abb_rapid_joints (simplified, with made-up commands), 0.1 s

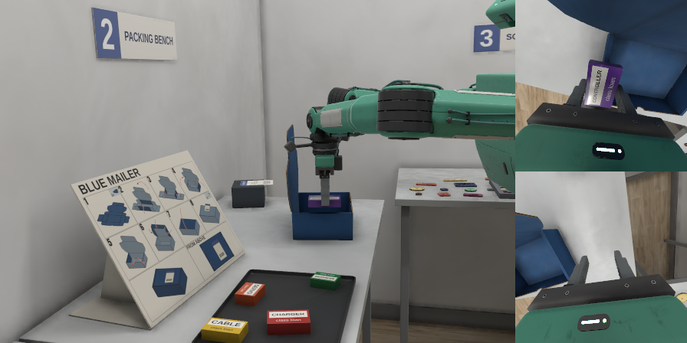R joints 88 64 -81 115 83 -90 65, 554 -331 152, 18 -2 -98, -24 -97 -3, 50. L joints 97 22 -99 94 -84 84 -112, 589 42 117, 0 1 -100, -6 -100 -1, 54. Torso joints 514. Base. Camera 641 1388 449, 9 -98 -19, -100 -9 -4
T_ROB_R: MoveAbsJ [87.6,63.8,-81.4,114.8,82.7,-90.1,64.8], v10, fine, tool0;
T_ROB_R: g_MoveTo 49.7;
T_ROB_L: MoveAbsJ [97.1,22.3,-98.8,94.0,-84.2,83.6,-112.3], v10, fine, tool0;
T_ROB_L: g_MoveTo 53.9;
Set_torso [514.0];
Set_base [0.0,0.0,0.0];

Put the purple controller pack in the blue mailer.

T_ROB_L: MoveAbsJ [96.3,15.8,-98.1,89.3,-84.3,83.6,-110.5], v400, fine, tool0;
T_ROB_L: g_MoveTo 44.2;
Set_base [0.0,-0.1,0.0];
